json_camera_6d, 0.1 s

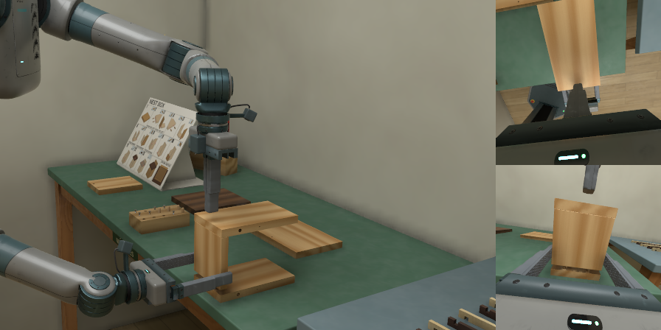R -81 226 1307, 84 -12 53, 54 23 -81, 119. L -78 88 1271, -3 97 25, 54 22 -81, 0. Base. Camera 599, 3 -97 -25
{"right": {"position": [-0.081, 0.226, 1.307], "rotation": [0.027, -0.967, -0.253, 0.544, 0.226, -0.808], "gripper": 0.119}, "left": {"position": [-0.078, 0.088, 1.271], "rotation": [0.840, -0.112, 0.532, 0.543, 0.223, -0.810], "gripper": 0.000}, "base": [0.000, 0.000, 0.000]}

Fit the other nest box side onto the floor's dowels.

{"right": {"position": [-0.081, 0.233, 1.309], "rotation": [0.021, -0.966, -0.256, 0.543, 0.226, -0.809], "gripper": 0.109}, "left": {"position": [-0.078, 0.094, 1.273], "rotation": [0.840, -0.112, 0.532, 0.543, 0.222, -0.810], "gripper": 0.000}, "base": [0.000, 0.000, 0.000]}
